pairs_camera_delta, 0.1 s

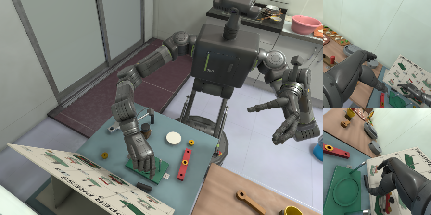R -61 220 689, -3 91 42, 61 35 -71, 46, tips 15 5 125, 15 89 126, 6 44 74, -10 40 66, -21 39 59. L 304 44 575, -90 44 6, -26 -63 73, 96, tips 15 12 123, 21 -106 124, 4 -106 125, -13 -107 122, -28 -104 102. Camera 1515, 6 -71 -71

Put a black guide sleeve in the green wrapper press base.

R: position x=+1 y=+10 z=+3 rotation rx=+0.8 ry=-10.9 rz=-1.7 thumb thumb_x=+0 thumb_y=+0 thumb_z=+0 index index_x=+0 index_y=+0 index_z=+0 middle middle_x=+0 middle_y=+0 middle_z=+0 ring ring_x=+0 ring_y=+0 ring_z=+0 little little_x=+0 little_y=+0 little_z=-1 | L: position x=+0 y=+0 z=+0 rotation rx=-0.1 ry=+0.0 rz=+0.1
